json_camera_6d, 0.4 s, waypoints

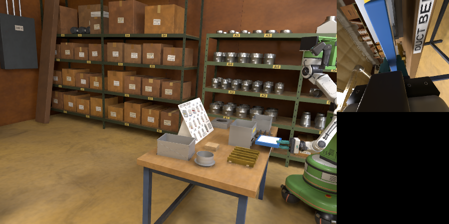R 726 213 1616, -98 -6 17, -2 98 21, 22. Base. Camera 604, 4 -97 -22
{"arm": {"position": [0.726, 0.213, 1.616], "rotation": [0.183, -0.208, 0.961, -0.020, 0.976, 0.215], "gripper": 0.022}, "base": [0.000, 0.000, 0.000]}

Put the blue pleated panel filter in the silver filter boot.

{"arm": {"position": [0.727, 0.221, 1.643], "rotation": [0.221, -0.211, 0.952, -0.040, 0.973, 0.225], "gripper": 0.000}, "base": [0.000, 0.000, 0.000]}
